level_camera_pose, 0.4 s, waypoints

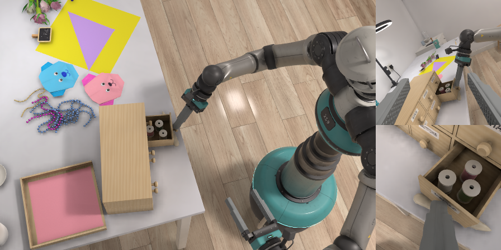R 23 1485 700, -48 76 -43, -67 -1 75, 0. L 199 1246 371, -44 7 89, 84 39 38, 80. Camera 1544, 4 90 43, 100 -4 0
R506871425452576457433499575000 L550811343456507589584539538080

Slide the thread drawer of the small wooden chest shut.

R492872423451576458433499575000
